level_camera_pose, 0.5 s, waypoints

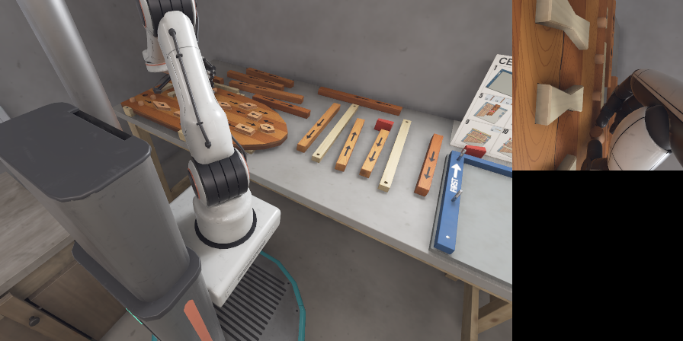R -184 505 1047, 72 68 8, -11 0 99, 11, tips 24 43 155, 25 88 157, 9 62 105, -14 58 94, -30 55 85. Base. Camera 1409, -1 69 73, 100 1 0
R454626512572568508489500599011t500500500i500500500m500500500r500500500l500500500 B500500500

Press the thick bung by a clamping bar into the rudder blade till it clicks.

R454626512572568508489500599005t500504499i500495499m500500499r500500499l500501498
